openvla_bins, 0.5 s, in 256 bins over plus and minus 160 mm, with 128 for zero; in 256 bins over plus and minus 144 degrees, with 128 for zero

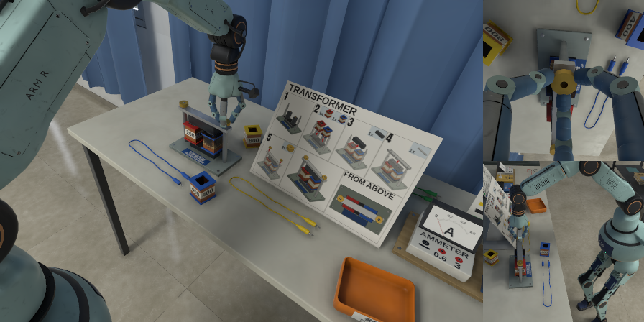R -48 -119 858, -6 77 64, -90 24 -37, 23, tips 0 -20 146, 18 11 146, -15 9 145. Base. Camera 1423, 5 -77 -63

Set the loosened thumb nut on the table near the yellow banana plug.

128 127 126 129 117 119 15 128 128 128 128 129 128 128 128 129 128 128 128
